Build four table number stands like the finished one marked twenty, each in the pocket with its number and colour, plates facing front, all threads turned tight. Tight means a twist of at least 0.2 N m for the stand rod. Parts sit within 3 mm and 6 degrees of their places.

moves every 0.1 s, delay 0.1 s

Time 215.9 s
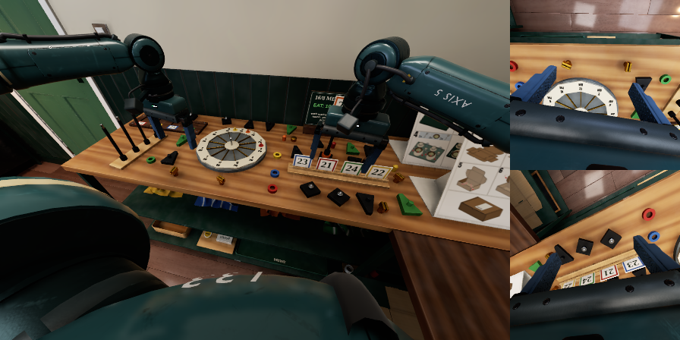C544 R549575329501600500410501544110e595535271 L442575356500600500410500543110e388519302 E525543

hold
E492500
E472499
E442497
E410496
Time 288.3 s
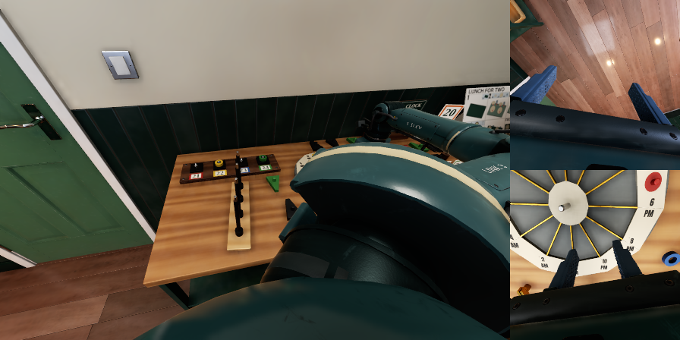C541 R600609373500600500594500533052e603546298 L378576181500600500449500414110e413554123 E447540

R560506488500517500500e501505498
R560507488500517500500e499504503
R558508489500516499500e498507511
R553508490500515499500
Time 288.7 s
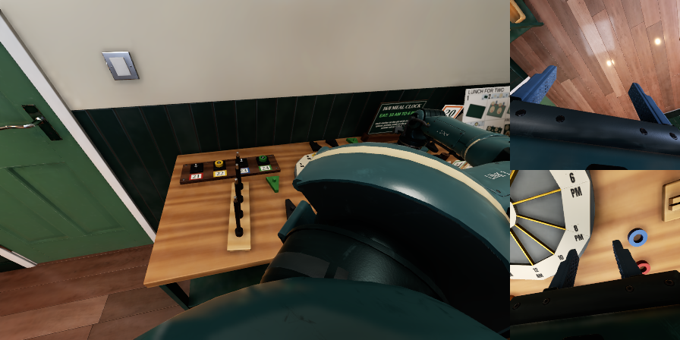C541 R627612367499600500600501508052e603548296 L378577181500600500449500414110e413555123 E447540

R539511493500510499500
R524512496500504500500
R511508499
R503502501500500499500
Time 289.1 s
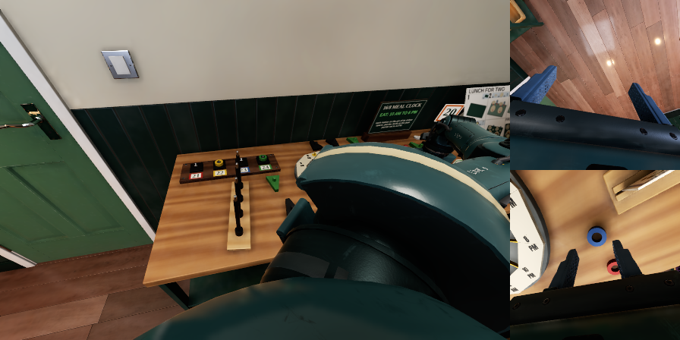C541 R645616363499600500600501492052e601550303 L378576181500600500449500414110e413554123 E447540

hold
hold
hold
hold
R500500500
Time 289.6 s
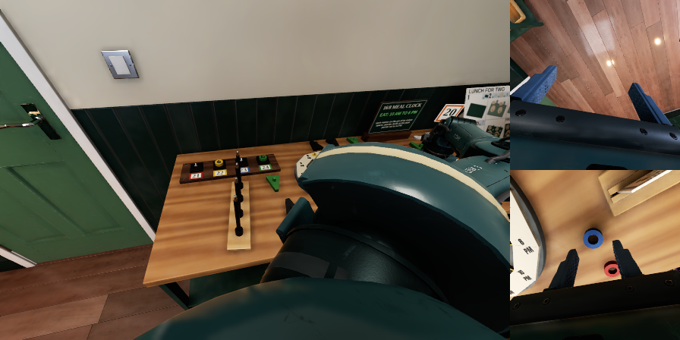C541 R645616363500600500600500492052e600551304 L378576181500600500449500414110e413554123 E447540

R501501500
hold
hold
hold
R498512501
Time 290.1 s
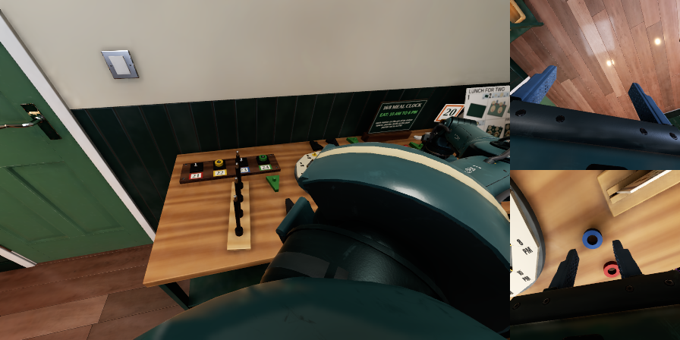C541 R646616363500600500600500492052e600551304 L378576181500600500449500414110e413554123 E447540

R496524502
R497527502
R499522501
R500513500
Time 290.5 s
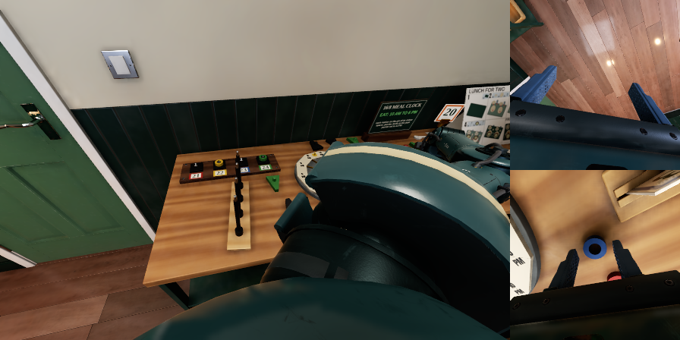C541 R645626364500600500600500492052e599555306 L378576181500600500449500414110e413554123 E447540

R500504500
hold
hold
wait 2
R500500500500500500470
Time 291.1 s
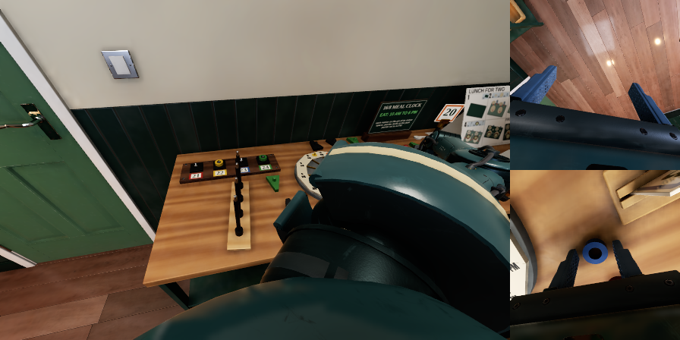C541 R644628364500600500600500492052e598557307 L378576181500600500449500414110e413554123 E447540

hold
hold
hold
hold
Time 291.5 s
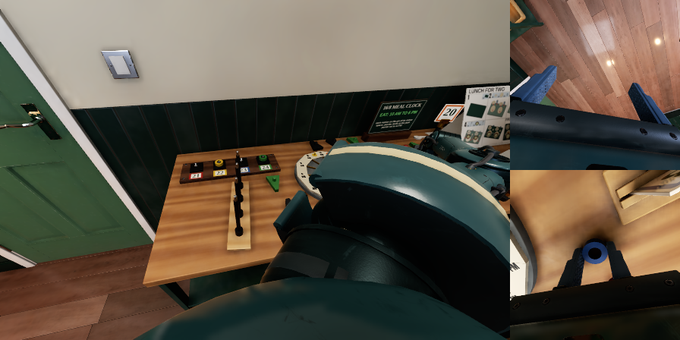C541 R644628364500600500600500492035e598557307 L378576181500600500449500414110e413554123 E447540

hold
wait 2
R500483500
R497467501
R483461504500496500500
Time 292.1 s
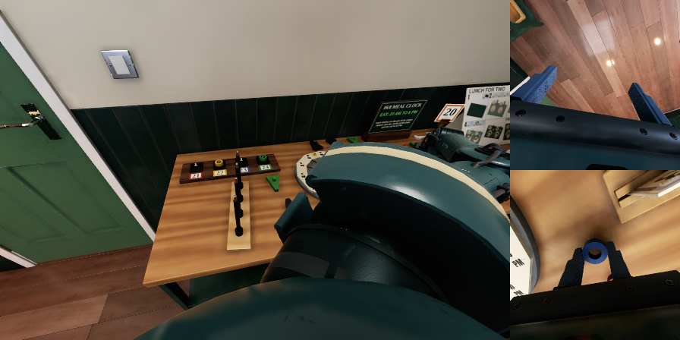C541 R644623364500600500600500492034e599555306 L378576181500600500449500414110e413554123 E447540

R465465508500490500500e509482480
R451476512500484500500e507489485
R443488515500480501500e503493493
R439492515499478501500e500495498
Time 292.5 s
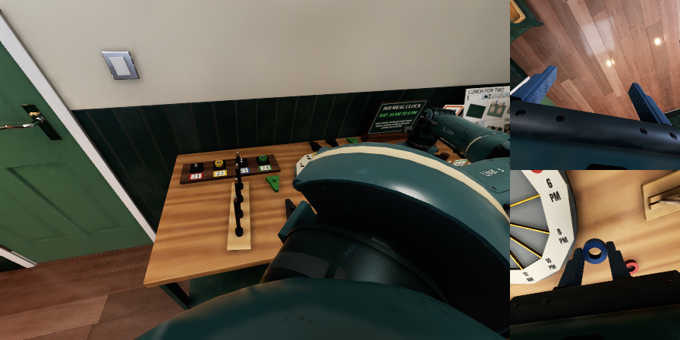C541 R628610368501600500599499510034e602547298 L378576181500600500449500414110e413554123 E447540

R439492515500478500500e499496505
R439493516500478500500e497496509
R438494516500478501500e495498514
R439496515500480501500e493498520
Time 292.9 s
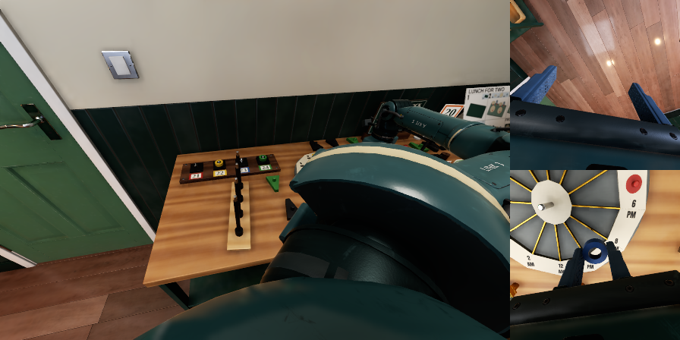C541 R601607376501600500590499543034e602545300 L378576181500600500449500414110e413554123 E447540

R439498515500481500500e491499522
R439500516500484500500e488501526
R439501516500487501500e485501530
R439502515500484501500e482500532
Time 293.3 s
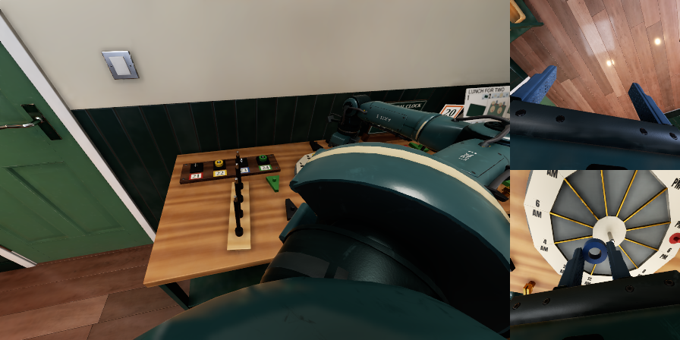C541 R574607383500600500576500565034e598545310 L378576181500600500449500414110e413554123 E447540

R438503515500480500500e478500534
R439504515500479500500e474500535
R440504515500478500500e471500535
R440503516501478500500
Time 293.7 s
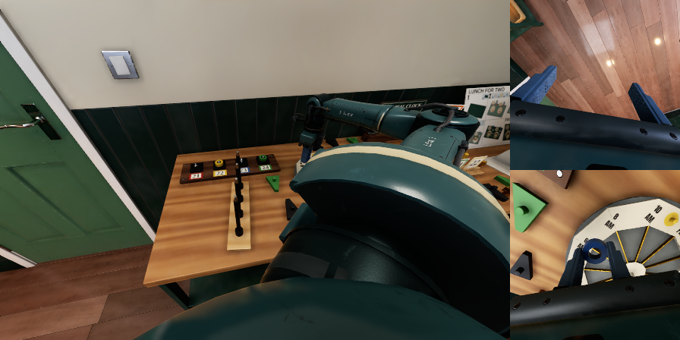C541 R547608389500600499554500584034e589545325 L378576181500600500449500414110e413554123 E447540

R438503516501478501500
R439503515500478501500
R439504515500478500500
R439504515500478500500
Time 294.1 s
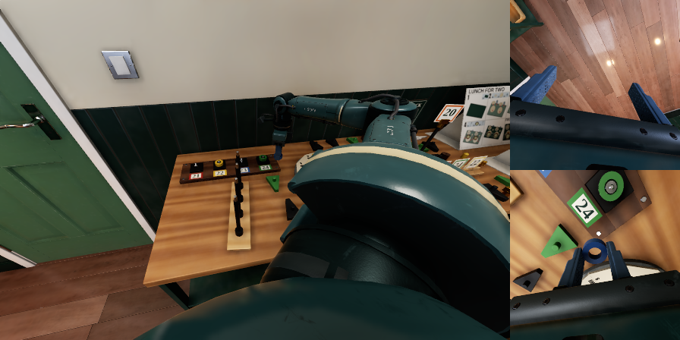C541 R520610397500600499522501598034e573544340 L378576181500600500449500414110e413554123 E447540

R440504515501478500500e449499524
R440503515501479500500e446498520
R444504514501481501500
R459508510500488501500
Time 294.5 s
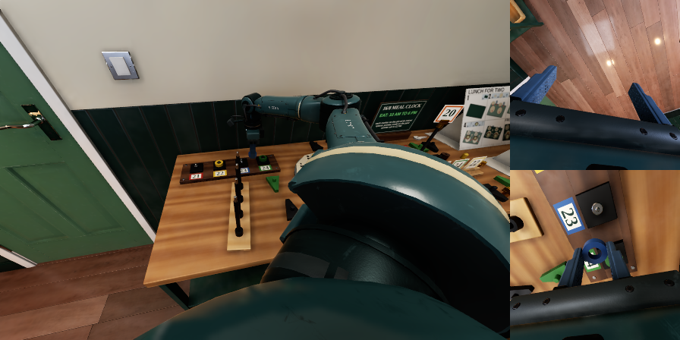C541 R494612404500600499490501599034e550544351 L378576181500600500449500414110e413554123 E447540

R474511506
R489507503
R497502501501500500500
hold
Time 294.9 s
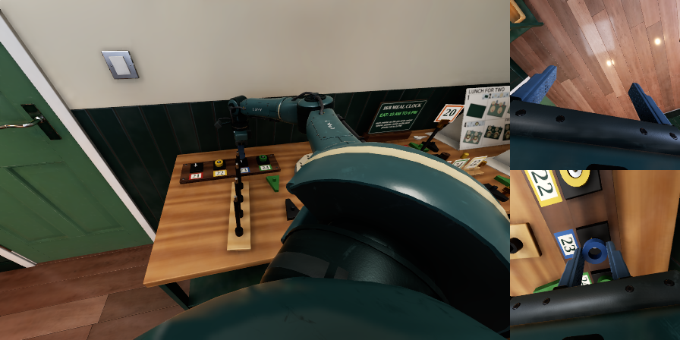C541 R485615406500600499482501598034e536546353 L378576181500600500449500414110e413554123 E447540

hold
R500504500
R500509499
R500512499
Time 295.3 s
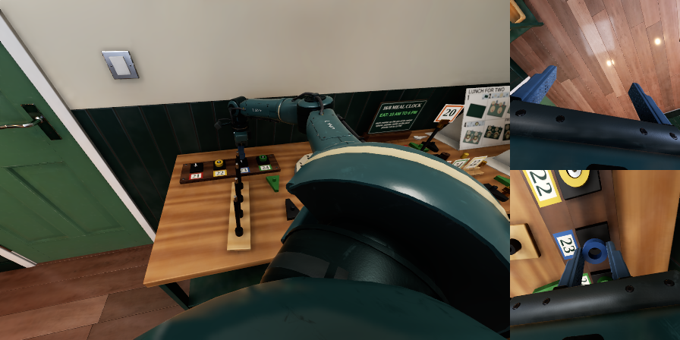C541 R484616406500600500482500598034e536547353 L378576181500600500449500414110e413554123 E447540

R500512500
R500512500
R500512500
R500508500
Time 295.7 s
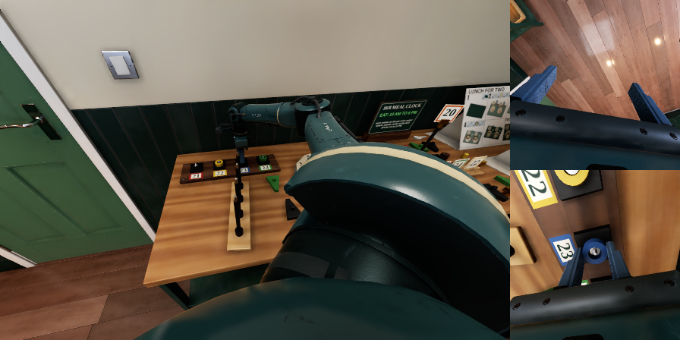C541 R485622406500600500482500598034e535549353 L378576181500600500449500414110e413554123 E447540

hold
hold
R501500500500500500518
hold
R500500500
